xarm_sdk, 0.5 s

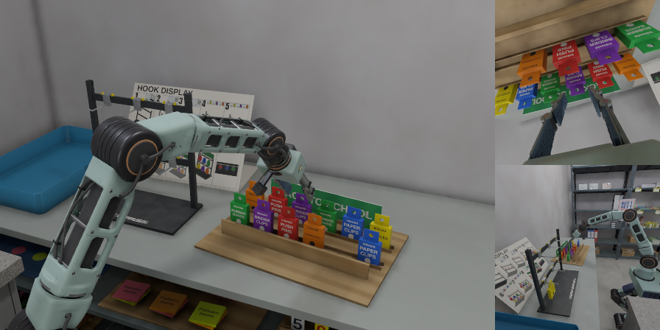R 711 -189 126, 65 -4 -76, 7 100 1, 52. Base. Camera -437 -622 780, 81 41 -43, 45 -89 -1
arm.set_servo_cartesian([711.0, -188.8, 126.4, 179.4, 40.4, 175.7])
arm.set_gripper_position(318)
base.move(0.0, 0.0, 0.0)

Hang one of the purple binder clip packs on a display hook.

arm.set_servo_cartesian([719.2, -189.4, 116.3, 179.4, 40.5, 175.7])
base.move(0.0, -0.2, 0.0)
